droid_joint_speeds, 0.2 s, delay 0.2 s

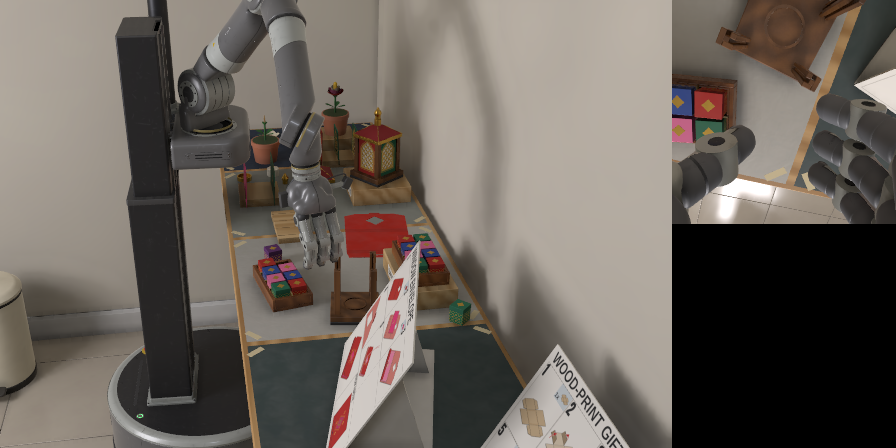R joints 45 39 -32 95 14 60 -33, 293 -549 180, 8 -3 -100, 29 -95 5, 44, tips 0 -34 175, 30 32 178, 0 33 178, -30 32 178. Torso joints 793. Base. Camera 159 -2230 1087, 10 89 -45, 99 -11 0

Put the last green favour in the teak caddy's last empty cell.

[-0.27, 0.30, -0.14, -0.45, 0.11, 0.22, 0.92, 0.71, 0.000, 0.000, 0.000, 0.000, 0.000, 0.000, 0.000, 0.000, 0.000, 0.000, 0.000, 0.000, 0.000, 0.000, 0.000, 0.00]
